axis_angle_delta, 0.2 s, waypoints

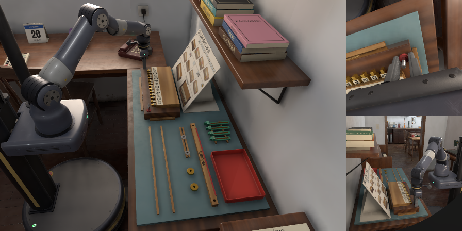R 466 459 75, 0 -1 -100, -1 100 -1, 21. Base. Camera 444 -788 830, 12 72 -68, 99 -13 4

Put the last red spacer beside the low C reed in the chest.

position: 0.0 -0.1 -0.5; gripper: 0.0
base: 0.0 0.0 0.0
